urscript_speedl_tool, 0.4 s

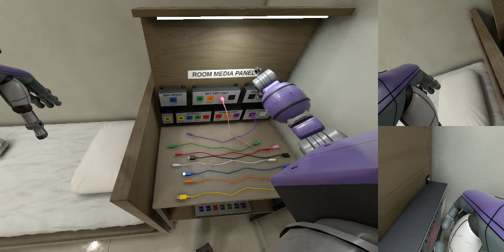R 404 384 581, 3 86 51, 100 -6 4, 11, tips 17 28 106, 17 66 108, 6 44 74, -10 40 66. L -320 188 216, 0 100 0, 45 0 -89, 96, tips 15 12 123, 21 -106 124, 4 -106 125, -13 -107 122. Base. Head -27 46. Camera 1375, 0 72 70, 100 0 0

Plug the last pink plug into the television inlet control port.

speedl(in_tool([-0.068, 0.034, -0.124, 0.07, -0.23, -0.39]), a=5) # right
rq_move(214) # right
set_thumb([-0.001, -0.005, 0.000]) # right
set_index([0.001, 0.003, 0.000]) # right
set_middle([0.000, 0.000, 0.000]) # right
set_ring([0.000, 0.000, 0.000]) # right
speedl(in_tool([0.000, 0.000, 0.000, 0.00, 0.00, 0.00]), a=5) # left
rq_move(0) # left
set_thumb([0.000, 0.000, 0.000]) # left
set_index([0.000, 0.000, 0.000]) # left
set_middle([0.000, 0.000, 0.000]) # left
set_ring([0.000, 0.000, 0.000]) # left
set_base([0.000, 0.000, 0.000])
set_head([0.00, 0.00])
